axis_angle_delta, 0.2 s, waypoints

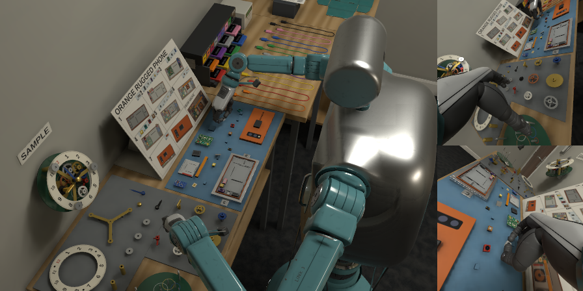R 519 -293 31, 0 -1 -100, 35 94 0, 2, tips 18 34 107, 18 57 108, 7 45 64. L 422 302 150, 0 0 -100, -77 64 0, 96, tips 15 12 123, 21 -106 124, 4 -106 125. Base. Camera 88 891 1253, 24 -64 -73, -94 -34 -1

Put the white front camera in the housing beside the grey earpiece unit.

right position: -2.0 4.9 0.2; rotation: 0.14 0.01 0.99 2.5; gripper: 0.0; thumb: 0.0 0.4 -0.2; index: 0.0 -0.3 -0.2; middle: 0.0 0.0 0.0
left position: 0.0 0.0 0.0
base: 0.0 0.0 0.0
